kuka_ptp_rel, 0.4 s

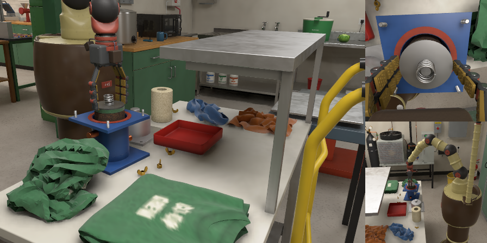R joints 32 32 30 79 0 39 -31, 570 -329 194, -1 0 -100, -1 -100 0, 95. Torso joints 364. Camera 1329 -1020 483, -54 78 -33, 82 57 3

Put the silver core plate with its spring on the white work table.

PTP_REL {A1 -3.09, A2 -4.40, A3 0.37, A4 3.53, A5 -0.63, A6 0.41, A7 -1.97}
GRIP(85.2)
